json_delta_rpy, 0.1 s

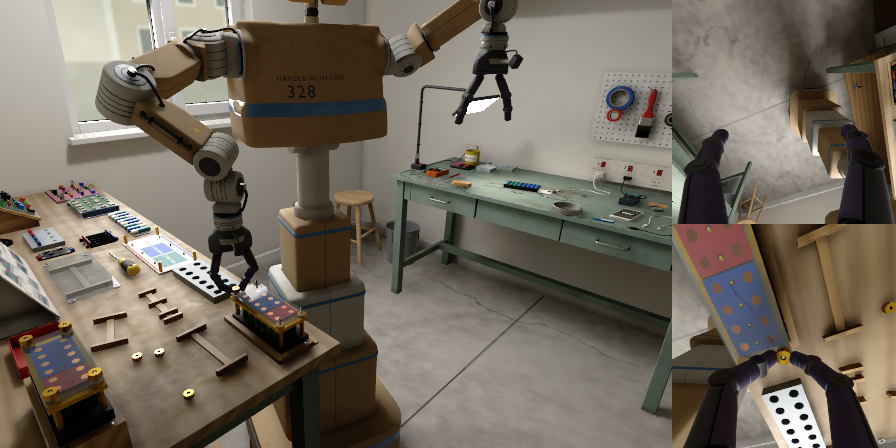R 302 -308 892, 0 0 -100, 0 -100 0, 11, tips 0 -15 145, 0 13 146. L 362 304 1242, 0 0 -100, 0 -100 0, 126, tips 0 75 146, 0 -74 147. Base. Camera 1157 -441 1371, -85 38 -36, 41 91 0

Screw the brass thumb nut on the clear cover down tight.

{"right": {"position": {"x": -0.1, "y": 0.0, "z": 0.4}, "rotation": {"roll": 0.0, "pitch": 0.0, "yaw": -11.9}, "grip": 0.00}}
